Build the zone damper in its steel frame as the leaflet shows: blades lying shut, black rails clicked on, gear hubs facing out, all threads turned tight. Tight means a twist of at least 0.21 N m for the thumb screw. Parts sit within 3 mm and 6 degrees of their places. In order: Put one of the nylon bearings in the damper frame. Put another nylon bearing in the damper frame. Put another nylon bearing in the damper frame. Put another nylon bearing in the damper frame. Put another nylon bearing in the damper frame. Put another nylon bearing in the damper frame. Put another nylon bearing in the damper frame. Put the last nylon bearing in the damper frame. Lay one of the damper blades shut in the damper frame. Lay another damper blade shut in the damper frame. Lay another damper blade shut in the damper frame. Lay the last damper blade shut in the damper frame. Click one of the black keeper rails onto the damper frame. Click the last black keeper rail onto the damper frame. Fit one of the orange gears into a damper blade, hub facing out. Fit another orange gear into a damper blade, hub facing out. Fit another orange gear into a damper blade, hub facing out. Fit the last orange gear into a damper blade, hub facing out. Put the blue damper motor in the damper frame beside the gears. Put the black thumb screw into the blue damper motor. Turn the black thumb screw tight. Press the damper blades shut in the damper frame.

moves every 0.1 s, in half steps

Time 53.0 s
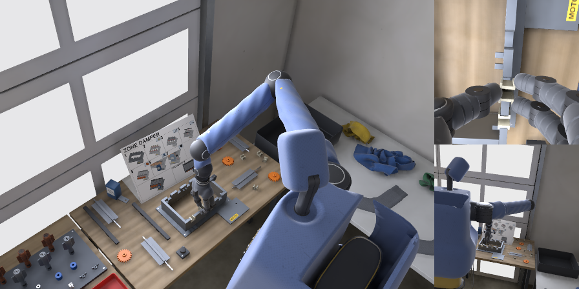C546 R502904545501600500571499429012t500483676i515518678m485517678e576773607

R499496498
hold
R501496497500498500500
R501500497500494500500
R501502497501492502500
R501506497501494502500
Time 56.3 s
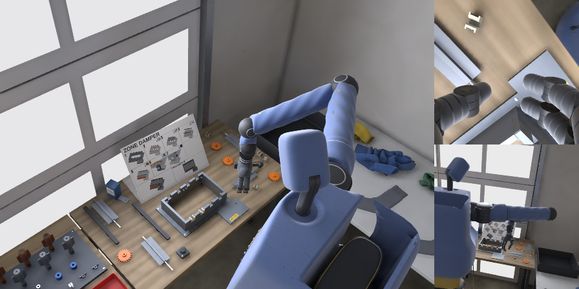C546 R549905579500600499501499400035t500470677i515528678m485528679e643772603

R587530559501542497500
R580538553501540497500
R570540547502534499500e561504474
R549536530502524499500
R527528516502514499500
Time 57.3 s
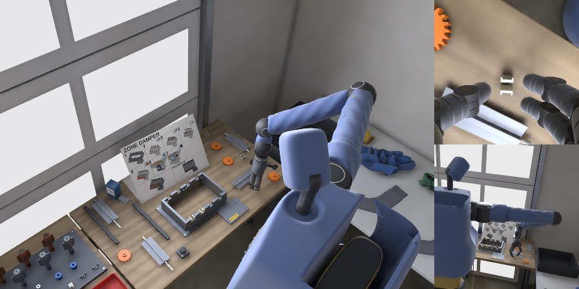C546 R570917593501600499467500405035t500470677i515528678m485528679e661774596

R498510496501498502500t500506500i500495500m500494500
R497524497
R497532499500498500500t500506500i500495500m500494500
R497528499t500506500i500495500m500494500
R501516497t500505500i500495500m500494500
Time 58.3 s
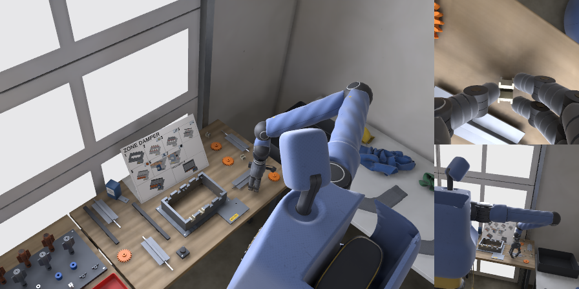C546 R567920592500600499473499404014t500481677i515517678m485517678e658776597

R447426467500464500500t500513495i500494497m500491497e477478513
R434432458500454500500t500513495i500492497m500490497
R424436456500450500500
R421442453499448498500
R419452449499446498500
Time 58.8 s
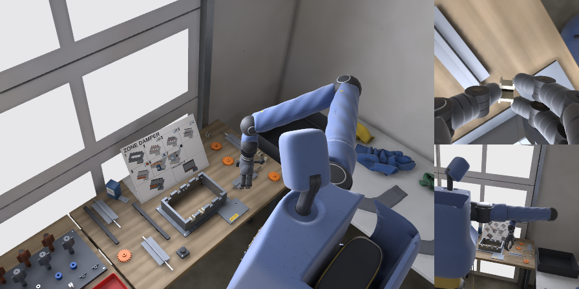C546 R550904582501600500516500401012t500483677i515517678m485516678e646771602

R418464446499442498500e405484528
R413478445500440500500
R411490446500440500500
R418502447500444500500
R432508457500454500500e415504513
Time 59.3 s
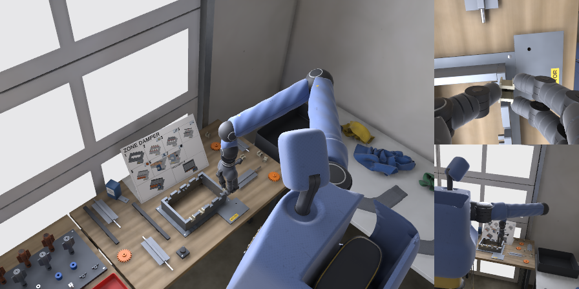C546 R528901568501600500563499422012t500483677i515517678m485516678e618770608

R456512472498470501500e445502505
R476514482498484501500e472508502
R493508490501494502500
R499502494501498502500
hold
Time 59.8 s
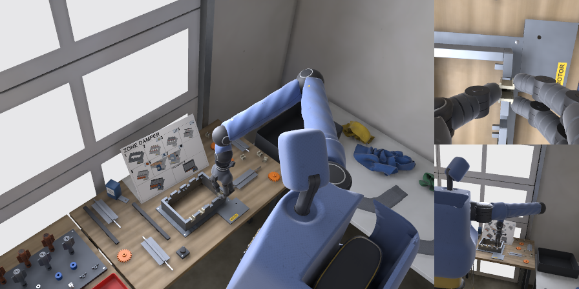C546 R523904566501600500571499430012t500483676i515517678m485516678e609771609

hold
R499500498502498504500
R500502496504496505500
R502504495
R501506497501500502500
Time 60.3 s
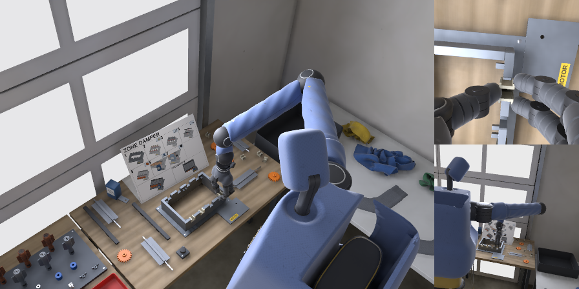C546 R523905565499600502573502431012t500483676i515517678m485516678e610771609

R501514497
R501520497
R500522496
R499522498
R501514497
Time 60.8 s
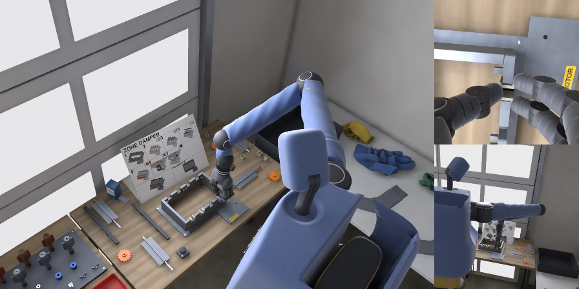C546 R523910566498600501572502431010t500485675i515517678m485517678e609774609

hold
R501504497t500509497i500491497m500489496
hold
Rt500507498i500494498m500492497
R501502497t500502499i500498499m500497499
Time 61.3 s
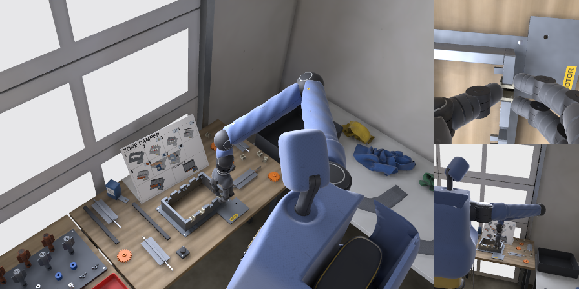C546 R523910565498600501572502431010t500484676i515517678m485516678e610775609

R501500497t500499500i500501500m500501500
R501498497t500498500i500502500m500502500
R500492500t500497500i500503500m500503500
R498472510500504500500t500496500i500504500m500504500
R496452524500508500500t500489500i500510500m500511500e520470500
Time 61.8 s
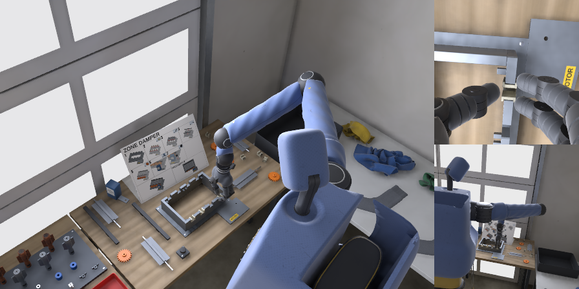C546 R523907567498600501571502430020t500480676i515522678m485521679e611774609

R492450550500516500500i500508500
R491462575500524500500m500506499
R488472594500530500500
R488474603500534500500t500499501
R486476603499534498500
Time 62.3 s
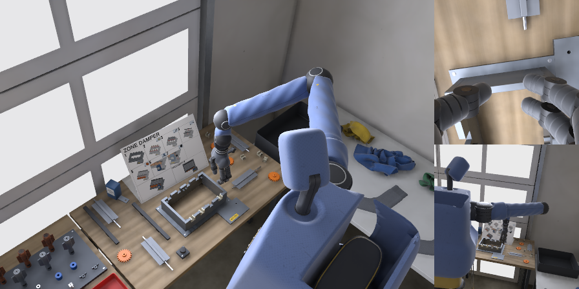C546 R520899590498600501552501414036t500471676i515528678m485529678e617768608

R486474603500534500500
R486474603500534500500
R489474604502534499500e494486501
R488476603502532499500e483488501
R486476603502534499500e482492504
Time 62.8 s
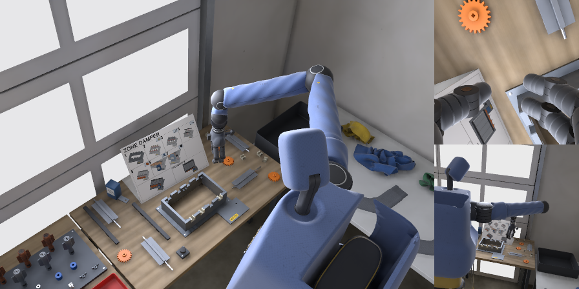C546 R516893617499600500524500403036t500470677i515529678m485529678e617765608

R486482603500534500500e478500504
R485488606502534499500e467504504
R488498603502532499500e460510503
R487500605502534499500e451510503
R488512603502534499500
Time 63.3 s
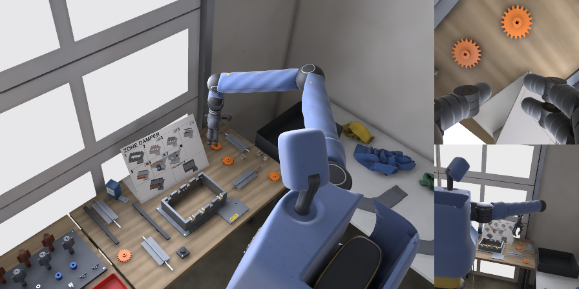C546 R512892646500600499493499400036t500470677i515529678m485529678e608765609

R490528597502534499500
R489542591502532499500
R490550588504532498500
R490554588504534498500
R489554586504534500500
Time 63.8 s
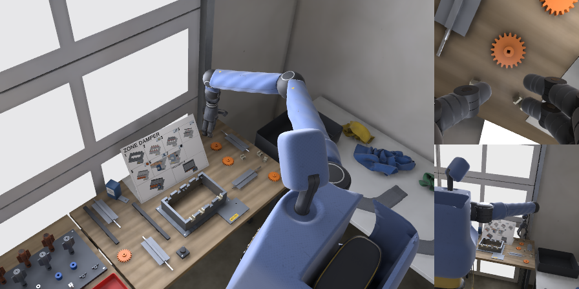C546 R509905671500600498463498407036t500470677i515529678m485529678e590775609

R490554579504530500500
R492552568504526500500
R494542545504518500500
R497532523504510500500
R501518506
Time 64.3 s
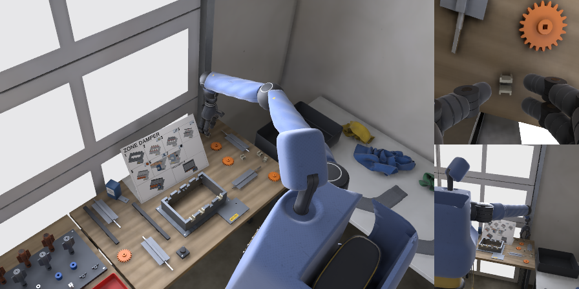C546 R507917685500600499447499415036t500470677i515529678m485529678e571788604

hold
hold
R500496496500500500500
hold
hold
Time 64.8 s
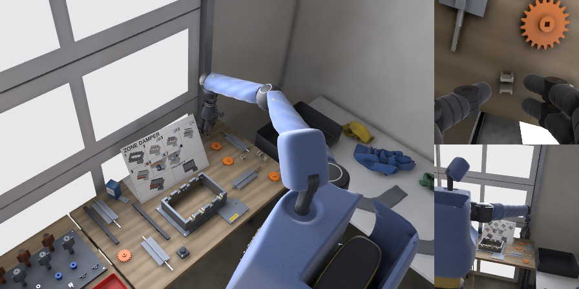C546 R507917685500600499448499415036t500470677i515529678m485529678e570789604

R500512496t500505500i500496500m500497500
R500524496t500506500i500495500m500496500
R499532494t500506499
R497526495t500506499i500495500m500496500
R500516496t500505500i500495500m500496500
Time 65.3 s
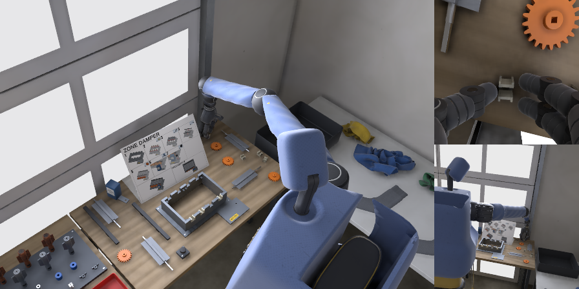C546 R506924685500600499447499415022t500479676i515522678m485524678e565793602

Ri500495500m500496500
Rt500504500i500495500m500496500
R503494492t500505500i500495500m500496500
Rt500505500i500495500m500496500
R503490492t500499500i500501500m500496500
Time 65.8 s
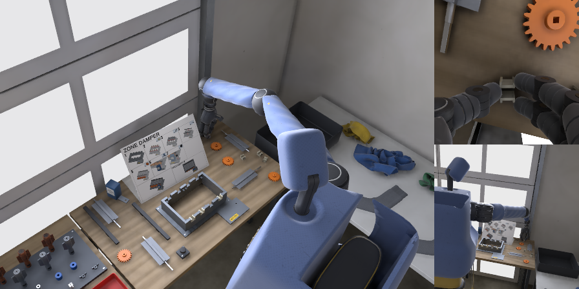C546 R506924685500600499448499415014t500483677i515518679m485519678e566794602

R499458483500494500500t500503499i500497499m500499500
R497420470500486500500t500508496i500494497m500496498e534442517
R497398455500476500500t500513494i500490496m500494497
R496398444499470498500t500512495m500493497
R496402438497466499500
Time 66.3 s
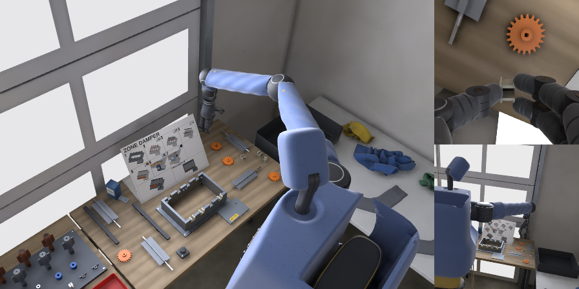C546 R505904676500600500464501407011t500484676i515517678m485518677e580778607

R491400438497464499500
R491400438497464499500
R490402436497464499500e525442502
R491410434497464499500e522448501
R491420427497464499500e522454499
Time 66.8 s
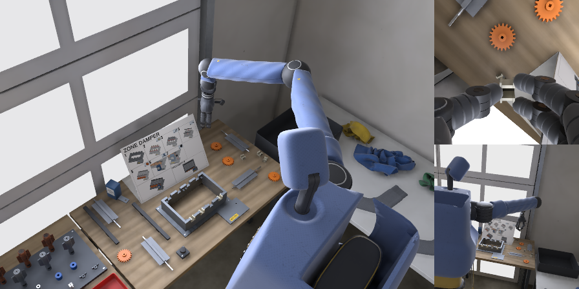C546 R503880660500600501496501400011t500484676i515517678m485518677e593761609

R488444413497464499500
R485470401497464499500
R484496395497464499500
R484518395497464499500
R484536395497464499500
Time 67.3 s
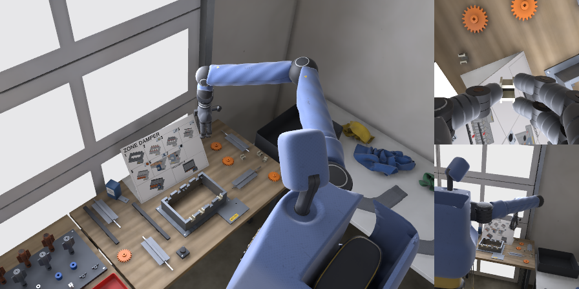C546 R500877635500600500528500404011t500484676i515517678m485518677e599756609

R485548397497464499500e487516501
R486552398497464499500
R486552398498464501500
R486554398498466501500
R488554402500466500500
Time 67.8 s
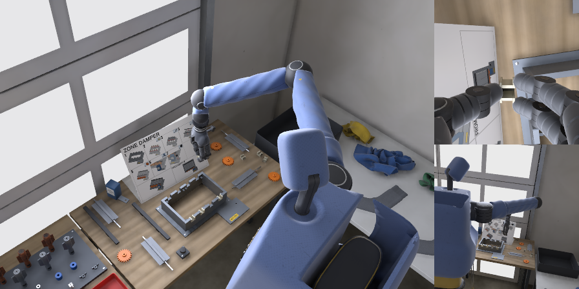C546 R497891612501600500554499416011t500484676i515517678m485518677e595761609

R487552409500468500500e470520501
R489550419498472501500
R492540444498482501500
R498534468498490501500
R499516487
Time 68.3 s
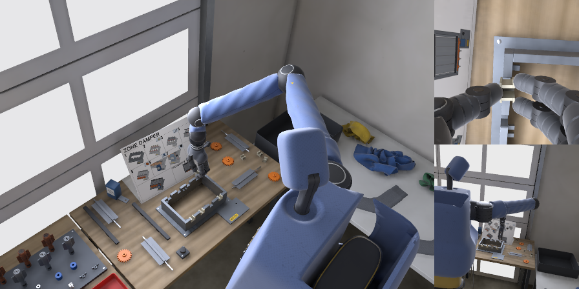C546 R494903595501600500571499429011t500484676i515517678m485518677e588766609

R500502496501498502500
hold
hold
hold
hold
R498500496501508502500
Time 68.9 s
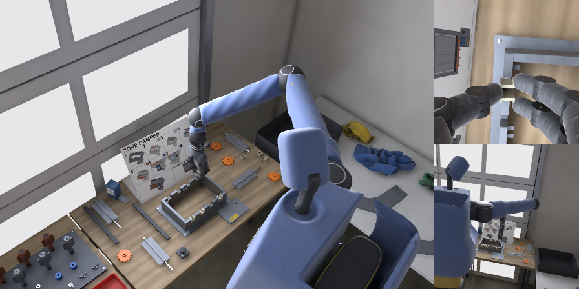C546 R494904595501600500571500430011t500484676i515517678m485518677e588767609

R498504496499514503500
R500506496499512503500
R501508497
R501512497
R501516497
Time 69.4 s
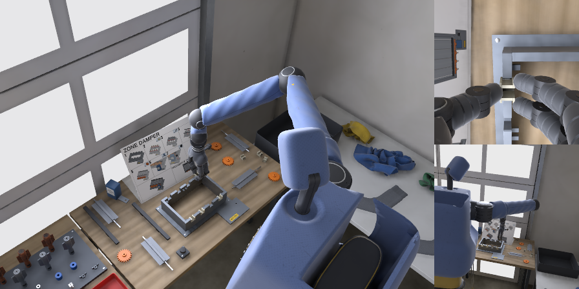C546 R494906595499600499566500425011t500484676i515517678m485518677e589769609

R500520496
R500520496
R501512497
hold
hold
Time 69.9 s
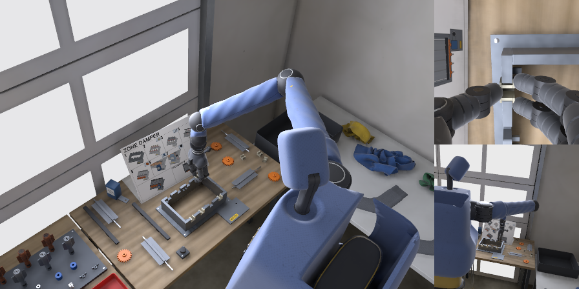C546 R494910594499600500566500425011t500484676i515517678m485518677e589771608

R501496497t500505498i500495499m500496499
R501494497t500501500i500500501m500500501
R501492497t500499500i500502500m500502500
R502486499t500497500i500503500m500503500
R506466508t500496499i500503499m500504499
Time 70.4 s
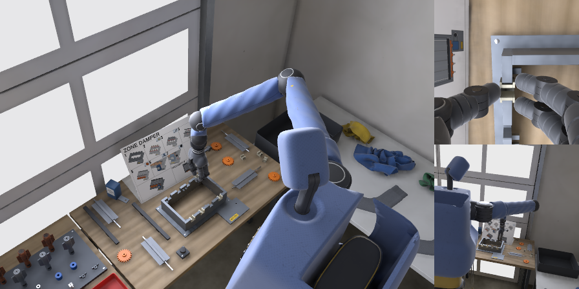C546 R494909595499600500566500425017t500481676i515520678m485521678e589771609

R514448520500502500500t500491500i500507500m500508500e524472504
R529444544500504500500t500490500i500508500e541468503
R544452566500506500500
R550458585498508501500
R550464589498508501500
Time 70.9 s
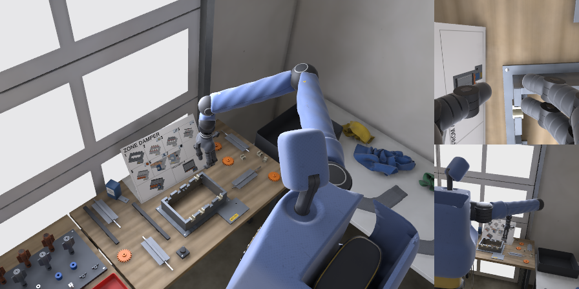C546 R504897611498600499562500422035t500471676i515528678m485528678e602764609

R543470597497510503500i500501500e547490498
R536476602498510505500
R528484604498510505500
R523488606496508506500
R518494606496508506500
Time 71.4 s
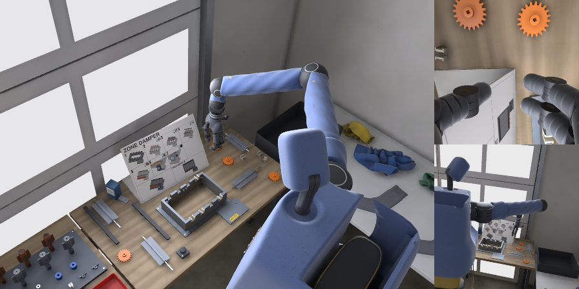C546 R511893638493600495556500417035t500471676i515528678m485528678e611763609

R512500602496510506500e483512501
R491518586498510505500e455514503
R468536570500508504500
R446556556501506502500
R433566546503506501500
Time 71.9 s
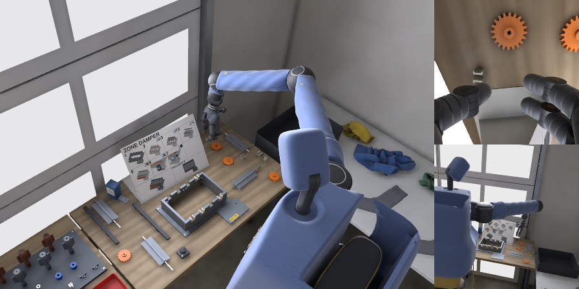C546 R504902659489599492549498413035t500471676i515529678m485528678e599768609

R431572536503506501500
R442566531503506501500
R461554520
R477540508503504501500
R491520500
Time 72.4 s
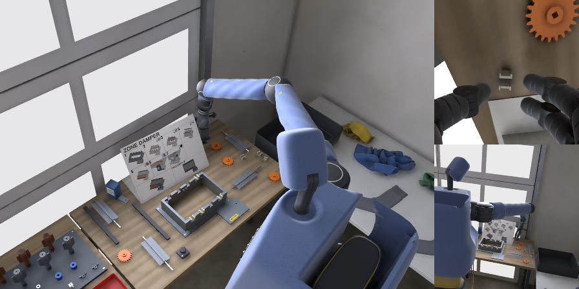C546 R493917666489599492546498411035t500471676i515529678m485528678e579780607

hold
hold
hold
hold
hold
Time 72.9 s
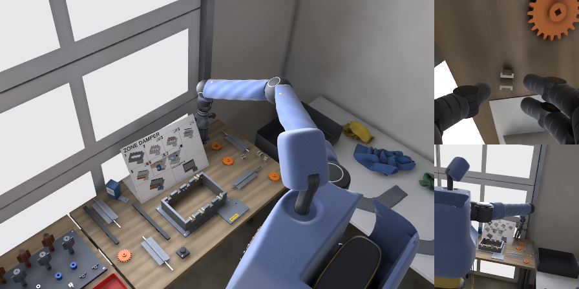C546 R493917666489599493546499411035t500471676i515529678m485528678e578781607

R501512497t500504500i500495500m500496500
R501528497
R501534497t500504500i500495500m500496500
R499528498t500504500i500495500m500496500
R500516496t500504500i500495500m500496500
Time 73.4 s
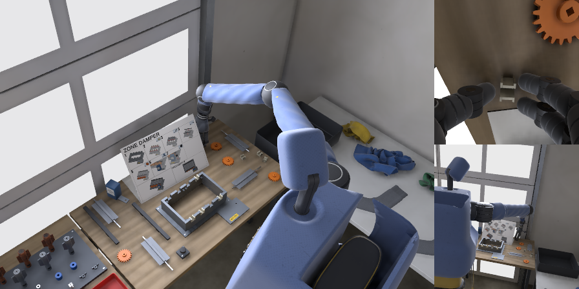C546 R492925666489599493546499411024t500476676i515522678m485523678e575786606

Rt500504500i500495500m500496500
Rt500504500i500495500m500496500
Rt500504500i500495500m500496500
Rt500504500i500495500m500496500
R503490497t500499500i500500499m500496500
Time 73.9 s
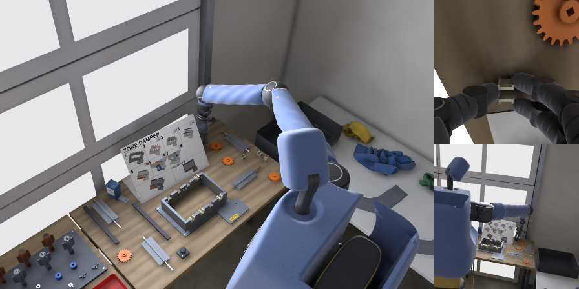C546 R493925666489599493546499411014t500480677i515517679m485518678e576786606

R513464485500496500500t500502500i500498499m500499500
R528432474500492500500t500507498i500494498m500497499
R544418458502488499500t500512495i500491497m500494497
R555420448501484502500t500512495i500490497m500492497e581442513
R559426442500482500500m500492497e582450506
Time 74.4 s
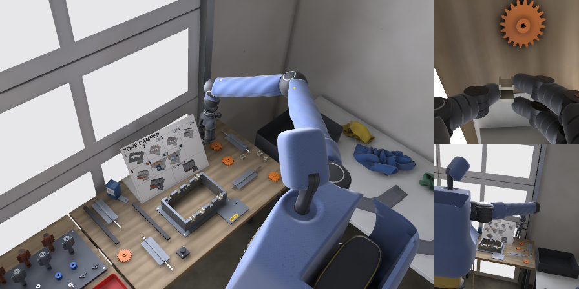C546 R503908657489599494554501416012t500482676i515516678m485517678e593774609

R558428440500482500500i500489496e583458503
R550442431497486499500e572470500
R541450422497492499500e568474499
R528466408e556486496
R518478397495502498500e543494498
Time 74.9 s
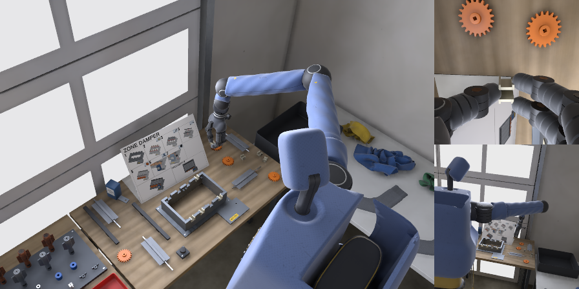C546 R514896638489599493561501420012t500482676i515516678m485517678e615765608

R513486390495504498500
R510488388495504498500
R510490388497506497500
R510490388497506497500
R512490387496506500500
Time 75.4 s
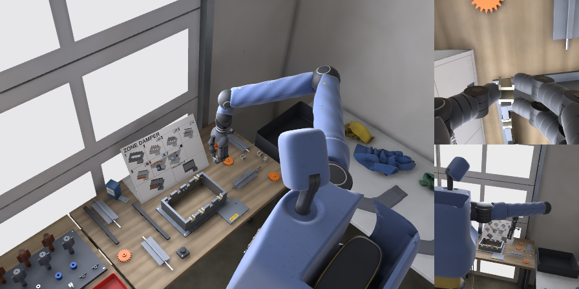C546 R517894610490599492556499417012t500482676i515516678m485517678e624765607

R509490390496504500500
R505494387e502498499
R499500388497496499500
R491508390498490501500
R485516392500486500500
